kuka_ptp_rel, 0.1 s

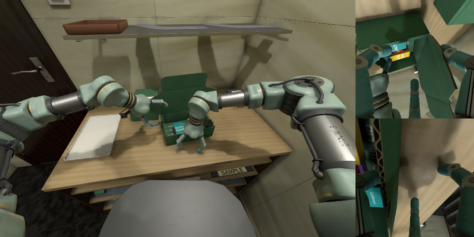R joints 98 24 -110 105 -104 79 59, 451 -56 20, -6 11 -99, -99 8 7, 84, tips 0 -48 146, 44 26 146, -44 25 146. L joints 86 47 -80 118 -127 70 99, 539 99 150, 46 -49 -74, 73 68 0, 87, tips 0 53 146, 44 -25 147, -44 -26 147. Torso joints 257. Base. Head 0 43. Camera 106 1 518, 73 0 -68, 0 -100 0

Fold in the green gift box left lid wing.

R: GRIP(87.7)
L: PTP_REL {A1 0.29, A2 -1.88, A3 -0.35, A4 1.36, A5 -3.60, A6 2.48, A7 4.34}
L: GRIP(85.7)
